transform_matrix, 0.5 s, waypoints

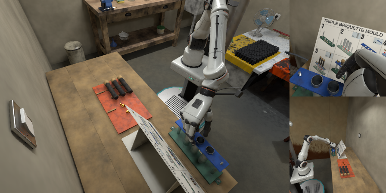R 643 442 145, 7 40 -91, 98 -17 0, 34, tips 21 28 177, 21 104 178, 8 61 104, -14 57 94, -30 55 84. Base. Camera 1067 513 782, -47 -48 -74, -74 68 3
matrix: 0.159 0.985 0.070 0.643 0.899 -0.174 0.402 0.442 0.408 -0.001 -0.913 0.145; gripper: 0.034; thumb: 0.021 0.028 0.177; index: 0.021 0.104 0.178; middle: 0.008 0.061 0.104; ring: -0.014 0.057 0.094; little: -0.030 0.055 0.084
base: 0.000 0.000 0.000

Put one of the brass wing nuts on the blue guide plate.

matrix: 0.278 0.955 0.104 0.655 0.880 -0.296 0.371 0.356 0.385 -0.012 -0.923 0.185; gripper: 0.030; thumb: 0.021 0.031 0.176; index: 0.022 0.103 0.178; middle: 0.008 0.062 0.105; little: -0.030 0.055 0.085
